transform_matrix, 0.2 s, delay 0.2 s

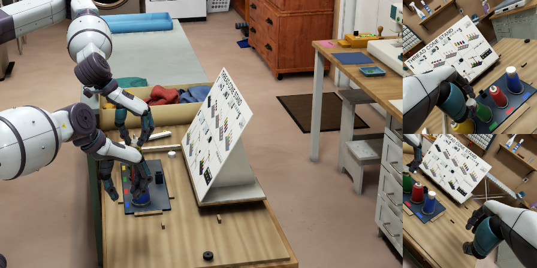R 567 -329 181, 0 0 -100, 98 22 0, 33, tips 21 31 153, 33 84 154, 9 85 154. L 613 37 159, 1 0 -100, -98 17 -1, 17, tips 21 -36 153, 34 -74 155, 9 -74 154. Base. Camera 563 -1747 971, 13 90 -41, 99 -15 -2
right matrix: -0.220 0.976 -0.004 0.567 0.976 0.220 0.003 -0.329 0.004 -0.003 -1.000 0.181; gripper: 0.033; thumb: 0.021 0.031 0.153; index: 0.033 0.084 0.154; middle: 0.009 0.085 0.154
left matrix: -0.174 -0.985 0.009 0.613 -0.985 0.174 -0.003 0.037 0.001 -0.009 -1.000 0.159; gripper: 0.017; thumb: 0.021 -0.036 0.153; index: 0.034 -0.074 0.155; middle: 0.009 -0.074 0.154
base: 0.000 0.000 0.000

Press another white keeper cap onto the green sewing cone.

left matrix: -0.174 -0.985 0.010 0.614 -0.985 0.174 -0.004 0.037 0.002 -0.010 -1.000 0.147; gripper: 0.003; thumb: 0.022 -0.051 0.149; index: 0.032 -0.066 0.152; middle: 0.008 -0.067 0.151
